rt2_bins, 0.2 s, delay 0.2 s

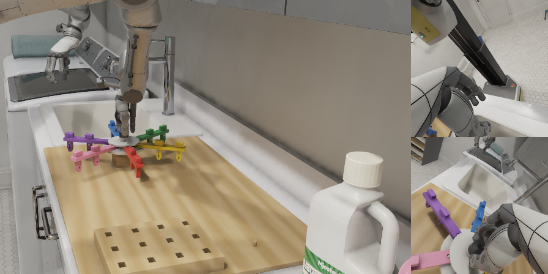R 544 30 116, 0 0 -100, 19 98 0, 23, tips 15 30 134, 25 69 135, 7 69 136, -11 62 132. L 444 486 186, 0 0 -100, 73 69 0, 38, tips 14 -23 134, 26 -77 136, 7 -77 136, -11 -43 71. Base. Camera 146 -1330 541, 42 86 -30, 90 -42 4

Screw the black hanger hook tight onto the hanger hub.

0 128 128 127 128 128 178 161 127 122 128 128 135 128 128 137 127 128 137 128 128 128 128 128 128 128 162 128 128 128 128 128 128 128 128 128 128 128 128 128 128 128
